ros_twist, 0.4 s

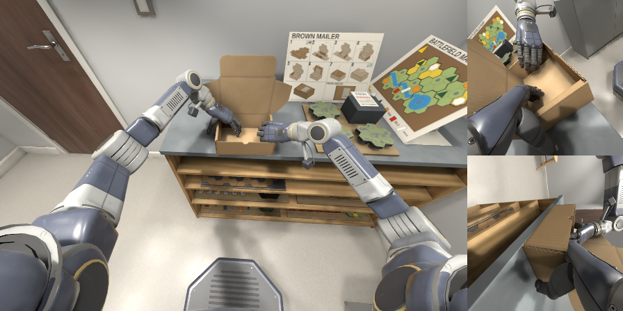R 601 -115 877, 71 0 -71, -4 100 -4, 34, tips 15 22 124, 21 71 125, 4 71 125, -13 72 122, -28 74 109. L 618 79 868, 0 4 -100, -2 100 4, 96, tips 15 15 122, 21 -109 123, 3 -110 124, -13 -110 120, -28 -108 100. Base. Head 3 51. Camera 108 4 1366, 62 4 -78, 6 -100 0

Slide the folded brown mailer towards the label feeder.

right_twist: {linear: {x: -0.001, y: 0.001, z: 0.001}, angular: {x: 0.00, y: 0.00, z: 0.00}}
right_gripper: {position: 0.034}
right_thumb: {thumb_x: 0.000, thumb_y: 0.000, thumb_z: 0.000}
right_index: {index_x: 0.000, index_y: 0.000, index_z: 0.000}
right_middle: {middle_x: 0.000, middle_y: 0.000, middle_z: 0.000}
right_ring: {ring_x: 0.000, ring_y: 0.000, ring_z: 0.000}
right_little: {little_x: 0.000, little_y: 0.000, little_z: 0.000}
left_twist: {linear: {x: -0.001, y: 0.001, z: 0.000}, angular: {x: 0.00, y: 0.00, z: 0.00}}
left_gripper: {position: 0.096}
left_thumb: {thumb_x: 0.000, thumb_y: 0.000, thumb_z: 0.000}
left_index: {index_x: 0.000, index_y: 0.000, index_z: 0.000}
left_middle: {middle_x: 0.004, middle_y: 0.000, middle_z: -0.001}
left_ring: {ring_x: 0.000, ring_y: 0.000, ring_z: 0.000}
left_little: {little_x: 0.000, little_y: 0.000, little_z: 0.000}
cmd_vel: {linear: {x: 0.045, y: -0.010}, angular: {z: -0.007}}
head: {pan: 0.00, tilt: 0.00}
